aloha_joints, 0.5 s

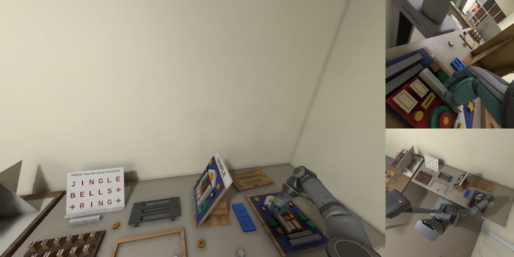R joints -94 -68 -106 64 -34 102 -115, 355 -316 43, -2 -8 -100, -3 100 -8, 9, tips 13 29 104, 20 51 105, 6 50 105. Torso joints 414. Base. Camera 31 142 643, 91 -15 -39, -17 -99 0
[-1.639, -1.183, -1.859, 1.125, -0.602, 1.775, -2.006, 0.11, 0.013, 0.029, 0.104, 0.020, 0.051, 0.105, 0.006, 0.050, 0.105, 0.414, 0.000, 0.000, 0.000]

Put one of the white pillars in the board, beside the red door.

[-1.607, -1.193, -1.844, 1.162, -0.603, 1.735, -2.032, 0.00, 0.013, 0.045, 0.098, 0.019, 0.043, 0.102, 0.005, 0.041, 0.101, 0.414, 0.000, 0.000, 0.000]
